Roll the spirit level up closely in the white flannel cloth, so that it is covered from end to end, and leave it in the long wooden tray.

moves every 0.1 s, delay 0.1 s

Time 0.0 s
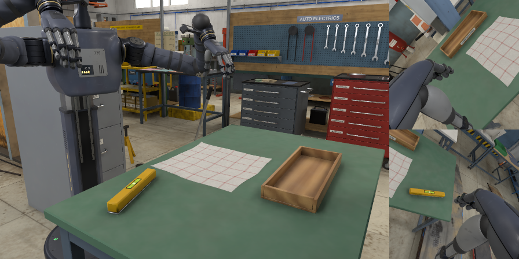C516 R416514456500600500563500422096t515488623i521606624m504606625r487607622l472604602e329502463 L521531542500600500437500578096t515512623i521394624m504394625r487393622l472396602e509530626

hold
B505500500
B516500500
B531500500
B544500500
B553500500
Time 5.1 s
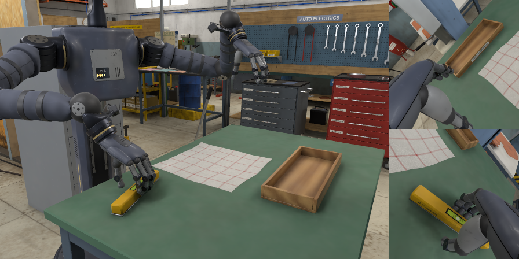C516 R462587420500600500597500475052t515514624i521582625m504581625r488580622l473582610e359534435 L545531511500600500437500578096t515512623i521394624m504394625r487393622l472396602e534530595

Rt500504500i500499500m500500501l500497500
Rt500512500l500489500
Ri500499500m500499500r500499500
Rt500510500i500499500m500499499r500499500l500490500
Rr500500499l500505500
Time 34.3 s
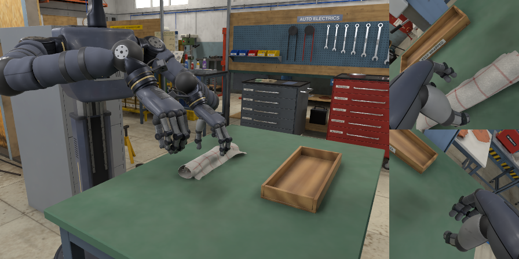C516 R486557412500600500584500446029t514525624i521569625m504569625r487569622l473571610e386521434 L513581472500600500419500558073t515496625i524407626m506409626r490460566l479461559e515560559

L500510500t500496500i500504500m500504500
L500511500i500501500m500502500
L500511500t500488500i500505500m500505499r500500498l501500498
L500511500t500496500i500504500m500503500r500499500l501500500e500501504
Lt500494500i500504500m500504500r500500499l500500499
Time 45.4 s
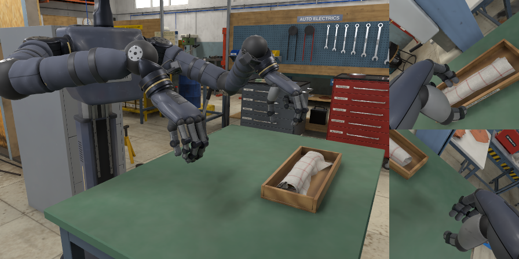C516 R496557400500600500584500446029t514525624i521569625m504569625r487569622l473571610e396521423 L563553453501600499417501556046t515483624i524423626m507422625r490460566l478461559e534539540

hold
hold
hold
hold
hold
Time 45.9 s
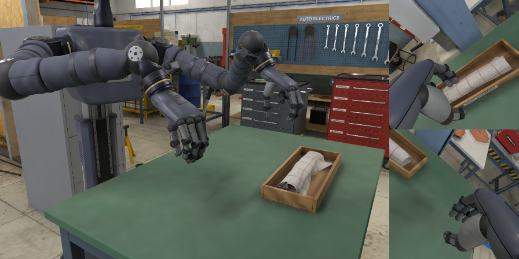C516 R496557400500600500584500446029t514525624i521569625m504569625r487569622l473571610e396521423 L561550455500600500417500556046t515483624i524423626m507422625r490460566l478461559e535539541

hold
hold
hold
hold
hold
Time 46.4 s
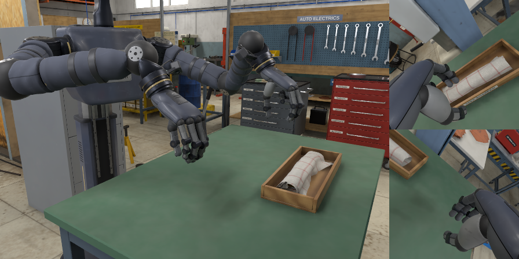C516 R496557400500600500584500446029t514525624i521569625m504569625r487569622l473571610e396521423 L560550455500600500417500556046t515483624i524423626m507422625r490460566l478461559e535539541

done
